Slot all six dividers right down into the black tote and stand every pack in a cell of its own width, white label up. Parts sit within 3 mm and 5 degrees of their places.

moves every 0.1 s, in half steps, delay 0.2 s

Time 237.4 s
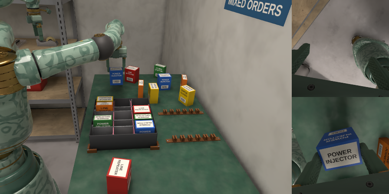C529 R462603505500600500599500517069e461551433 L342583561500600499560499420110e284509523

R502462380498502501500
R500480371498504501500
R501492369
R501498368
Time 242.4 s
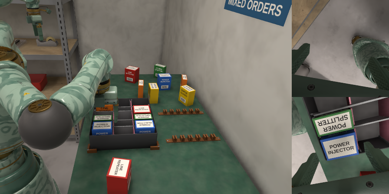C529 R463610400500600500599500511086e453559328 L342583561500600500560500420110e284509523

hold
hold
R498498499 B500500498
B501501493
B502503485
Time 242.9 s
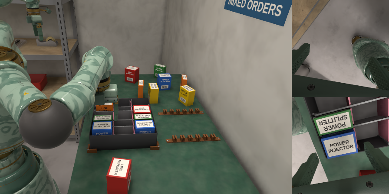C529 R463609400500600500599500511086e453559328 L343583561500600500560500420110e284509523

B503505476
R500500500 B504507467
B506508460
B507509453
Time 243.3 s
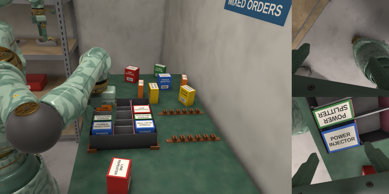C529 R461609394500600500600500504086e446559323 L352583563500600500554500416110e291509529

B508510446
B508512439
B509513435
B510514430
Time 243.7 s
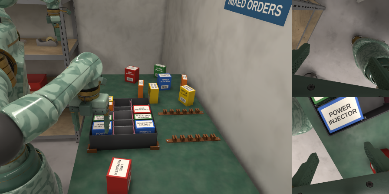C529 R456609381500600500599500488086e430559314 L375583565500600500540500408110e310509541

B511514425
B511515421
B511515419
B512515418
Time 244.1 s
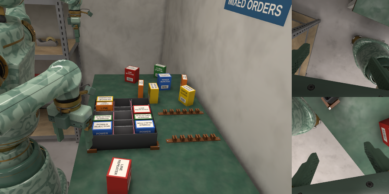C529 R445609365500600500594500466086e405559305 L407583562500600500519500402110e338509553

B512516417
B512516418
B512515418
B512515419
